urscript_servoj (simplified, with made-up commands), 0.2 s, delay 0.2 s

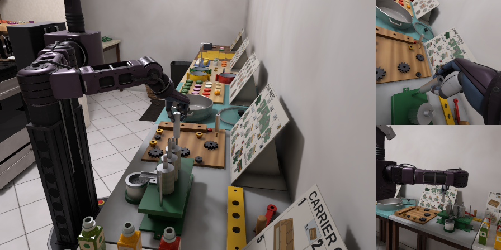R joints 90 71 -87 108 98 -55 -10, 485 -231 1060, 1 3 -100, 71 70 3, 14, tips 13 26 104, 20 53 105, 5 52 105, -9 36 47, -18 35 42. Torso joints 706. Base. Camera 628 -997 1408, -12 89 -43, 99 15 2
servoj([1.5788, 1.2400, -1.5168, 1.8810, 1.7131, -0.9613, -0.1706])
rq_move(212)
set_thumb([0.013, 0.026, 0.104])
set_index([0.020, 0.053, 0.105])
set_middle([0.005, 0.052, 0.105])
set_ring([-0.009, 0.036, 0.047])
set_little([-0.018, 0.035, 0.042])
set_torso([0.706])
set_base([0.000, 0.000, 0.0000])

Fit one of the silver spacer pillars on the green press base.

servoj([1.5006, 1.2347, -1.6448, 1.8704, 1.6487, -0.7783, -0.2039])
rq_move(255)
set_thumb([0.014, 0.041, 0.099])
set_index([0.018, 0.044, 0.102])
set_middle([0.004, 0.045, 0.102])
set_ring([-0.009, 0.036, 0.046])
set_torso([0.704])
set_base([0.000, 0.000, 0.0002])
